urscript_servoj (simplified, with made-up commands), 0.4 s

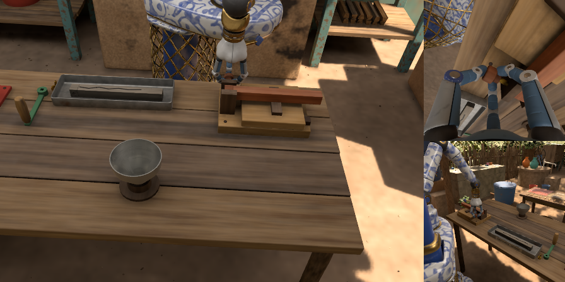R joints 35 33 -30 122 29 34 -27, 238 -325 843, -3 3 -100, 51 -86 -4, 18, tips 0 -23 146, 14 4 144, -13 3 144. Torso joints 527. Base. Camera 673 -1182 1543, -34 62 -71, 85 53 5
servoj([0.6124, 0.5806, -0.5290, 2.1354, 0.4976, 0.5951, -0.4632])
rq_move(222)
set_thumb([0.000, -0.023, 0.146])
set_index([0.014, 0.004, 0.144])
set_middle([-0.013, 0.003, 0.144])
set_torso([0.527])
set_base([0.000, 0.000, 0.0000])

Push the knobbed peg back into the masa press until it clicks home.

servoj([0.6161, 0.5859, -0.5274, 2.1172, 0.5001, 0.5950, -0.4632])
rq_move(209)
set_thumb([0.000, 0.009, 0.128])
set_index([-0.018, -0.011, 0.118])
set_middle([0.019, -0.013, 0.117])
set_base([0.000, 0.000, -0.0002])
